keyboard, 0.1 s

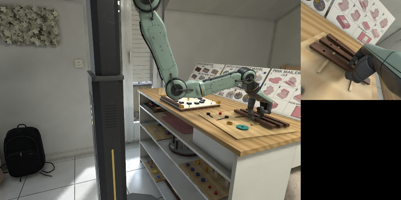R 571 334 923, 0 100 0, 97 0 25, 14, tips 20 32 148, 21 80 150, 8 52 89, -13 49 80. Base. Camera 371, 0 25 97, 100 0 0

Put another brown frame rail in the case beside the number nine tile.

> d1 x7 thumb 0 -3 0 index 0 2 0
